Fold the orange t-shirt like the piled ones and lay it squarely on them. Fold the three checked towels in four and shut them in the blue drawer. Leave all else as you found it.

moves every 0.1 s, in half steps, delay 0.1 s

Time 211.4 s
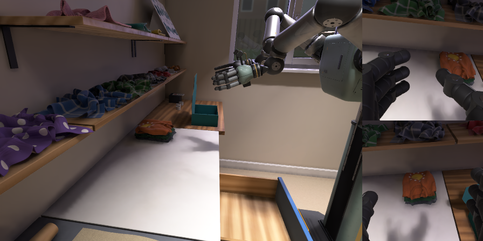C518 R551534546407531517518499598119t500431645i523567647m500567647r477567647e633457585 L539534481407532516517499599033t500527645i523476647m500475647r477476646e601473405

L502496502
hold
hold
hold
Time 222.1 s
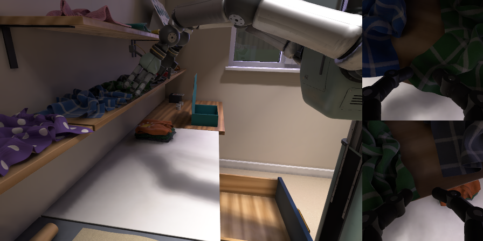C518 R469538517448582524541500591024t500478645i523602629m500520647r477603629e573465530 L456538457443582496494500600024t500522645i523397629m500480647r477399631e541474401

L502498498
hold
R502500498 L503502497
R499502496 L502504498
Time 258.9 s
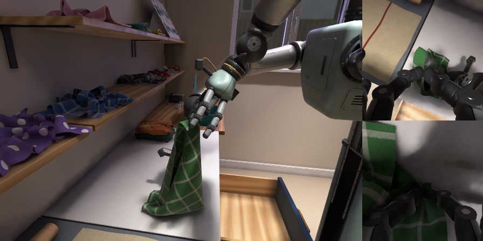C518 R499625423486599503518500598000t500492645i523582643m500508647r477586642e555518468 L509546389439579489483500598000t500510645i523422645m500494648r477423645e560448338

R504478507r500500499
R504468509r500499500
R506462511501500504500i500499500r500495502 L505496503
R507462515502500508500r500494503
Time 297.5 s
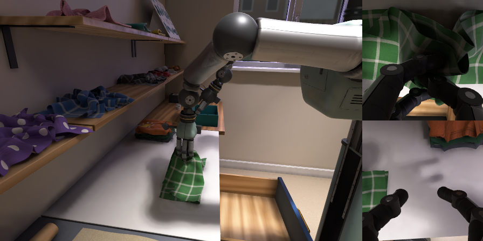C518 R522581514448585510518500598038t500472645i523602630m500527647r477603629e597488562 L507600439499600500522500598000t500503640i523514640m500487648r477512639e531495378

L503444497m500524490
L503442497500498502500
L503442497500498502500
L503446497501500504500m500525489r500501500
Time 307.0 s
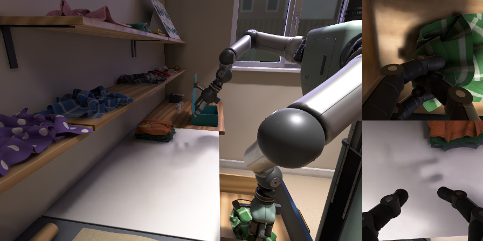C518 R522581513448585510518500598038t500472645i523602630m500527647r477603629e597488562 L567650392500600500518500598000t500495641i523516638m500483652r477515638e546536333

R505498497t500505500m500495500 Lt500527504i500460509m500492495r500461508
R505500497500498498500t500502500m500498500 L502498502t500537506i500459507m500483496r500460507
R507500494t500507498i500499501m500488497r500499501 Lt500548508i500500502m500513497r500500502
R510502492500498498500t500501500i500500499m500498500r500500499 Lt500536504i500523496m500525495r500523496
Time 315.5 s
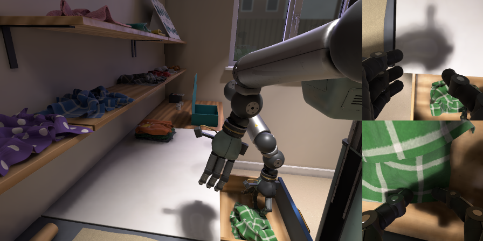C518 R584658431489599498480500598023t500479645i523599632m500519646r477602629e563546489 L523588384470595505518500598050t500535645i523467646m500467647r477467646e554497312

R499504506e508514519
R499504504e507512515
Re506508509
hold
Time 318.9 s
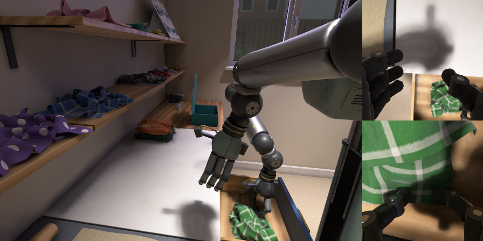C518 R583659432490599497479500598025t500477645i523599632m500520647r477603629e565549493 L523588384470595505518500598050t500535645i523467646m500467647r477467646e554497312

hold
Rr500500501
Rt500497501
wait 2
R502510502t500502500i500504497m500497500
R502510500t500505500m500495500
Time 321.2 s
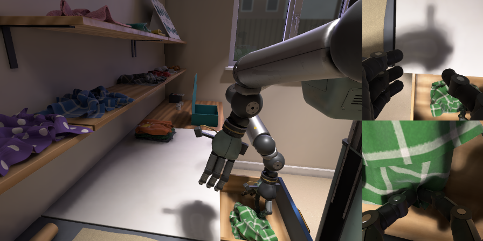C518 R584660430489599498479500598000t500484643i523602630m500501646r477601631e565550491 L523588384470595505518500598050t500535645i523467646m500467647r477467646e554497312

Ri500494505r500494505
Ri500494505r500494505
Ri500494505r500493505
Ri500493505r500493504
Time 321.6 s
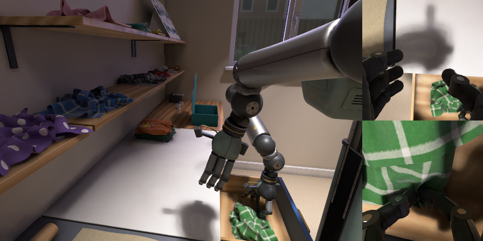C518 R584660430489599498479500598000t500485643i523595636m500502646r477594637e565550491 L523588384470595505518500598050t500535645i523467646m500467647r477467646e555497312

R502506502i500496503r500494504
R502498502r500493504
R502488502i500499501r500493504
R500474500r500496502
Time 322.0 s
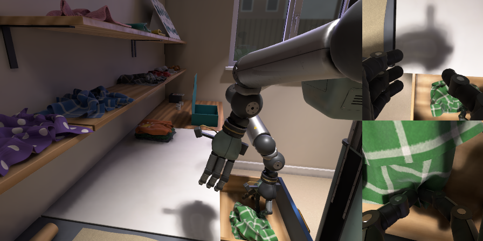C518 R584659430490599498479500598000t500485643i523590640m500502646r477585642e565550491 L523588384470595505518500598050t500535645i523467646m500467647r477467646e554497312

R502462500r500497502
R502456502r500497501
R500450502500502502500r500498501
R498450502500504502500
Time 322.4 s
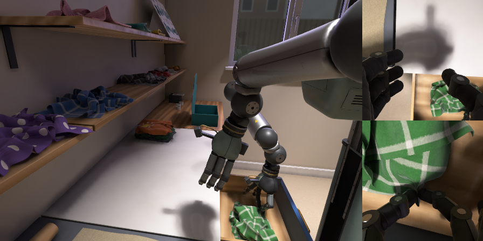C518 R584651430489599498480500598000t500485643i523589640m500502646r477580644e563547491 L523588384470595505518500598050t500535645i523467646m500467647r477467646e554497312

R495450503500504502500r500498501
R493452506500504502500r500498500
R491450506500504502500
R491450506500504502500r500499500e481458498
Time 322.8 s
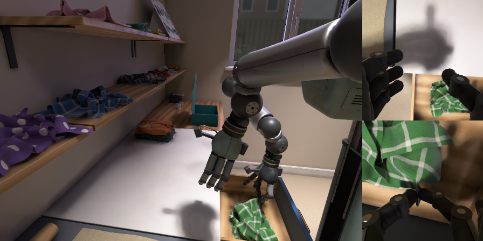C518 R582640430488599498483500599000t500485643i523589640m500501646r477578645e560541491 L523588384470595505518500598050t500535645i523467646m500467647r477467646e554497312

R489452506500504502500e476442491
R487454507500504502500e477436487
R489460505e481440488
R493470504500502500500e487454495
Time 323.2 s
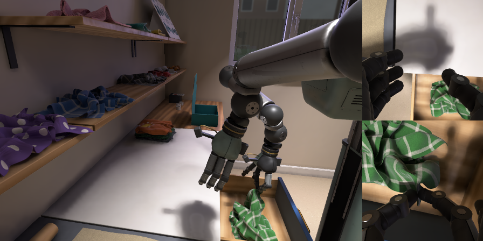C518 R579630431486599499486499599000t500485643i523589640m500501646r477578645e556530490 L523588384470595505518500598050t500535645i523467646m500467647r477467646e554497312

R495478505
R497488505
hold
hold
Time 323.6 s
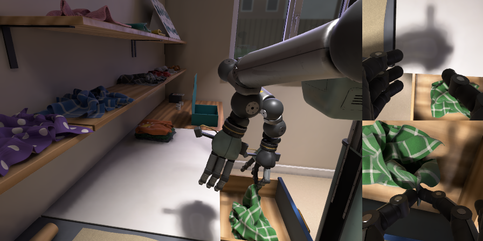C518 R578626432486599499487500599000t500485643i523589640m500501646r477578645e554523489 L523588384470595505518500598050t500535645i523467646m500467647r477467646e554497312

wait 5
Lt500502500i500497501m500498500r500497501
Lt500511503i500481502m500489503r500481502
Lt500525503i500463499m500475503r500455497
Lt500535500i500448491m500466500r500441486
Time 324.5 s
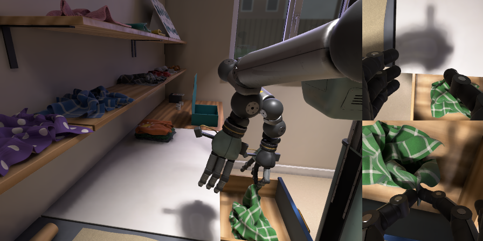C518 R578626432486599499487499599000t500485643i523589640m500501646r477578645e554523489 L523588384470595505518500598062t500540647i523456649m500460649r477456649e554497312

Lt500531497i500454485m500471497r500457485
Lt500521496i500472486r500478488
Li500487491r500488491
Li500491492r500492493
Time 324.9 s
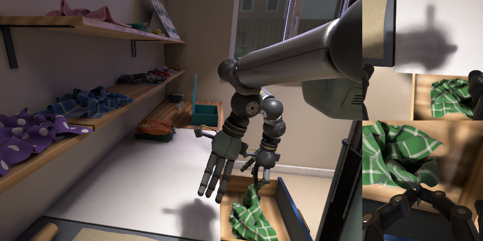C518 R578626432486599499487499599000t500485643i523589640m500501646r477578645e554523489 L523588384470595505518500598126t500573646i523405635m500428647r477404635e554497312

hold
R502494502498500502500 Lt500497500m500503500
R498482502499502504500 L502498502500502500500t500493500m500506500
R495466503499502504500e491452488 L501498504500504502500t500490500m500509500
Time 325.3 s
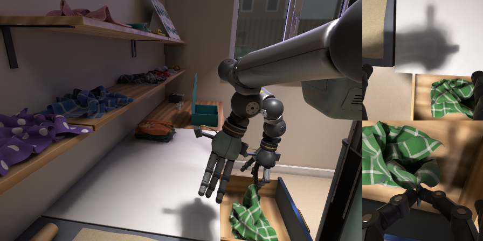C518 R577625432485599498487500599000t500485643i523589640m500501646r477578645e554523489 L523588384470595505518500598126t500573645i523398629m500429647r477401633e554497312

R493452506499502506500e490434482 Lt500490500m500510500
R490442508500504508500e493430485 L501498504500504502500t500491500m500510500
R488434509500506510500e493416479 L499498506501506504500t500492500m500510500
R484428512501504512500e501414485 L499498506501506504500t500494500m500511500
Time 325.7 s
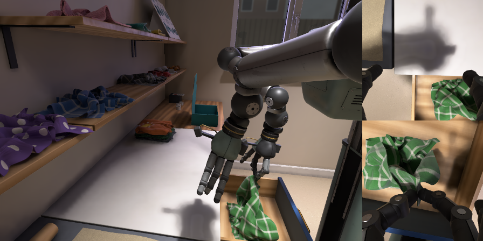C518 R575614433480598498490500599000t500485643i523589640m500501646r477578645e552511486 L523588384469595507521500598103t500562645i523398629m500441647r477402633e555498311

R484428512500504510500e504414489 L501498506501506504500t500494499m500511499
R482430512500504510500e508410492 L499498506501506504500t500494499m500511499
R482432512498504511500e514418497 L499498506501506504500t500493500m500510500
R480432513498504511500e520412500 L499498504500506502500t500492500m500511500
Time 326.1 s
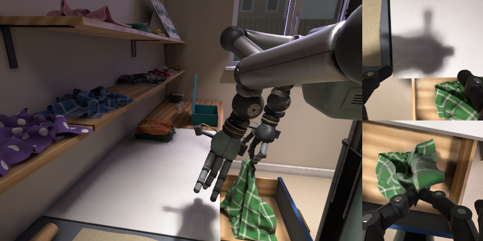C518 R570599435472596499493499600000t500485643i523589640m500501646r477578645e553491483 L522588386466594509526500597082t500555645i523398629m500455646r477402633e555498311

R478432513500504510500e523414503 L499498504500506502500t500491500m500511500
R478434513500504510500e521432514 L499498506501506504500t500491500m500512500
R478434513500506510500e527428512 L501498506501506504500t500491500m500512500
R477434515501506512500e533420511 L501498506501506504500t500491500m500512500
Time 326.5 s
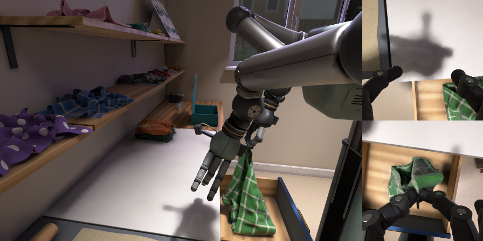C518 R565584438464593499496500600000t500485643i523589640m500502646r477578645e557474484 L521588386465593511531500595060t500546645i523398629m500468647r477402633e556499310

R475434516501504512500e534432517 L501498506501506504500t500491500m500505500
R473434516501504512500e529446530 L501498506500506502500t500490500m500505500
R471436517500504510500e528456535 L499500506500506502500t500489500
R469436517500504510500 L499500506501506504500t500488500m500503500
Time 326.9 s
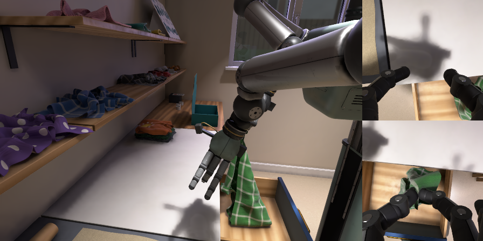C518 R559570440456590501500499600000t500485643i523589640m500502646r477578645e565459488 L521588387464592513535500594041t500536645i523398629m500477646r477402633e557499309

R469436517501504512500e532458536 L501500504501506504500t500495500m500501500
R469436519501504512500e547444527 L501498504501506504500t500492498i500500501m500513497r500497497
R467436519501504512500e551444526 L501498506501506504500t500498499m500501500r500495496
R465436520501504512500e542460532 L501500506503506503500t500495500m500498501
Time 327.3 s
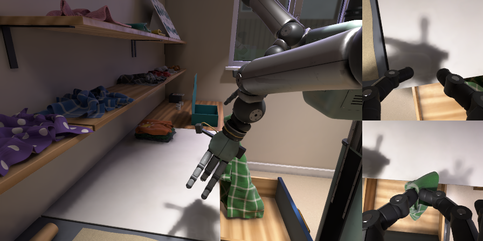C518 R551556444449586502503499600000t500485643i523589640m500502646r477578645e573448495 L520588388462591516539501592025t500526645i523397629m500484645r477402633e558500308

R464440520500504510500e532474536 L501502506502506502500i500501500r500496496
R462440521500504510500e528480535 L499500506500506502500r500497497
R462442521501506512500e525484531 L499500506501506504500i500499499m500499500r500497497
R464444520501504512500m500459463e524488527 L501500506501506504500i500498498
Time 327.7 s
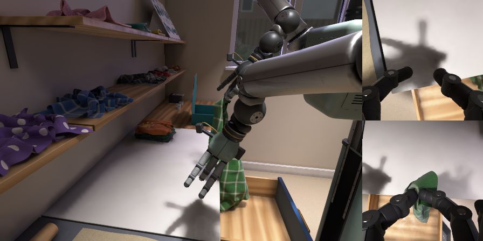C518 R542542448442582504506499600000t500485643i523589640m500502646r477578645e581440503 L520589390461590519544500590026t500523645i523401632m500479647r477401632e559501307

R464444520501504512500e524488527 L501500506500506502500
R464444522501504512500 L500500508501506504500i500496496
R462448523500504510500 L500500508503508503500i500496496
R460448523502506510500 L499500506503510503500i500497498
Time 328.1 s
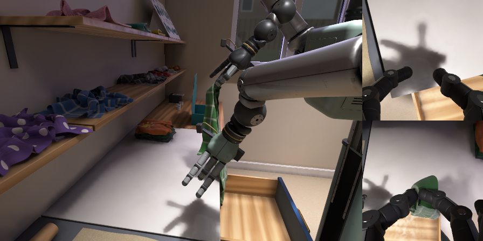C518 R533530453436577506509500600000t500485643i523589640m500502646r477578645e587437509 L519589391460589521548501588026t500523645i523401632m500479647r477400631e560502306

R459448525502506510500 L499502506503510503500
R459450525502504508500 L500502508503508505500i500497497
R457452526500504508500 L500500510503508505500i500498498
R457454526500506508500 L498500511503510503500
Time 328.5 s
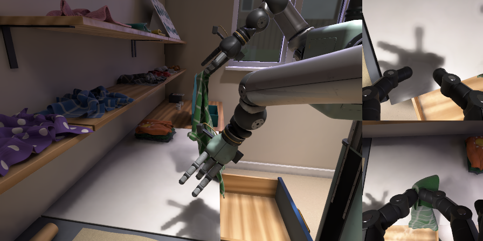C518 R523520458432573509513499599000t500485643i523589640m500502646r477578645e590437514 L519590392459587526554500584026t500523645i523398630m500479647r477400631e563503304

R457456526502506510500e510496506 L498502509503510503500
R460460523502504510500e507496505 L499502506503510503500
R462464521500504508500e501500506 L499500506503510503500
R464470520500504508500 L500498508503510505500
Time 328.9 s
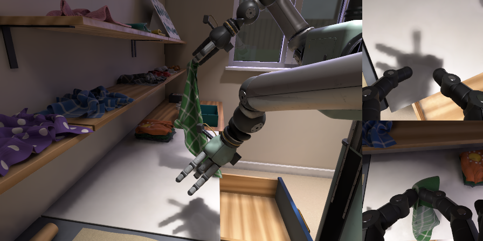C518 R513511463428568513517500599000t500485643i523589640m500502646r477578645e592436516 L518591394459586531560500580026t500523645i523397629m500479647r477400631e565505303

R464474522501502506500 L500498508503508503500
R467478519501500504500 L499498506501508504500
R471482517501500504500 L497498507501506504500
R476486513501500504500 L499498504502506502500
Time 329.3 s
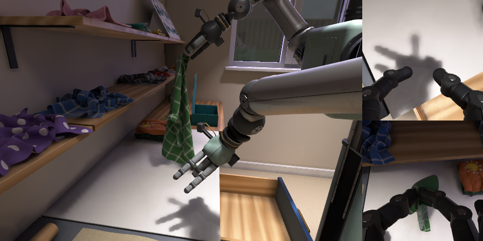C518 R505505467426566514518500598000t500485643i523589640m500502646r477578645e592437518 L517590396458584535565501576026t500523645i523397629m500479647r477400631e566505301

R484488510 L501498504
R493492506 L500498502500502502500
R499496504498500502500
hold
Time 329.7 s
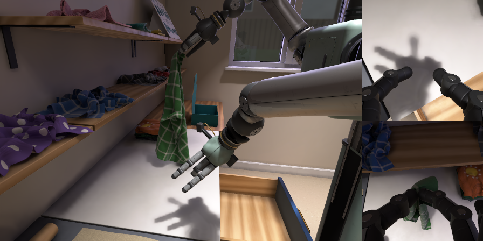C518 R501504468425565514518500598000t500485643i523589640m500502646r477578645e591438518 L517591396459583537567500574026t500523645i523397629m500479647r477400631e567506301

hold
hold
hold
hold
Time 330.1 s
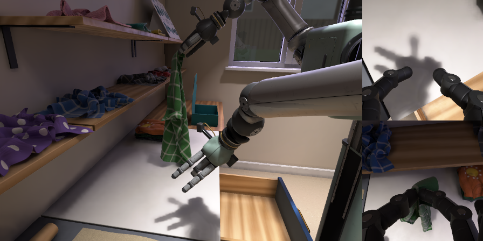C518 R501504468425564514518500598000t500485643i523589640m500502646r477578645e591438519 L517591396459583537567501574026t500523645i523397629m500479647r477400631e567506301

R504498501
hold
R505498503
hold
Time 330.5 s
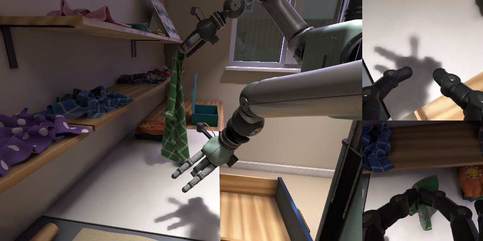C518 R501504468425564514518500598000t500485643i523589640m500502646r477578645e591438519 L517591396459583537567501574026t500523645i523397629m500479647r477400631e567506301

hold
hold
hold
hold
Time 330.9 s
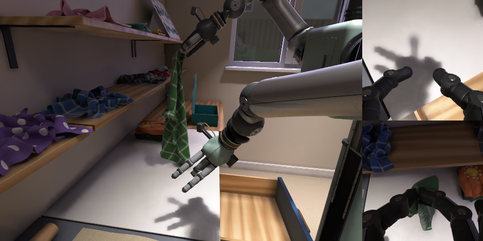C518 R501504468425564514518500598000t500485643i523589640m500502646r477578645e591438519 L517591396459583537567501574026t500523645i523397629m500479647r477400631e567506301

hold
hold
hold
hold
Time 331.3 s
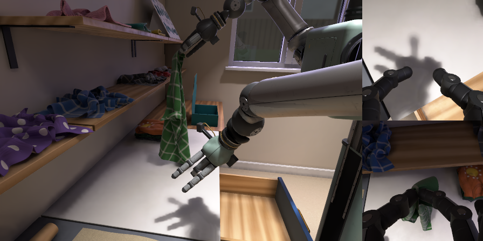C518 R501504468425564514518500598000t500485643i523589640m500502646r477578645e591438519 L517591396459583537567501574026t500523645i523397629m500479647r477400631e567506301

hold
hold
hold
hold
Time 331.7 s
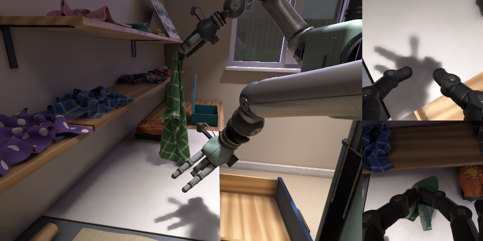C518 R501504468425564514518500598000t500485643i523589640m500502646r477578645e591438519 L517591396459583537567501574026t500523645i523397629m500479647r477400631e567506301

hold
hold
hold
hold
